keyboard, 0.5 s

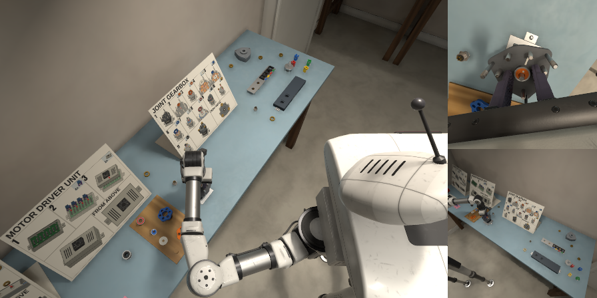R -106 1039 477, 0 100 6, 100 0 -2, 31. Base. Camera 1968, -1 85 53, 100 1 0

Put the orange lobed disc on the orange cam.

> r34
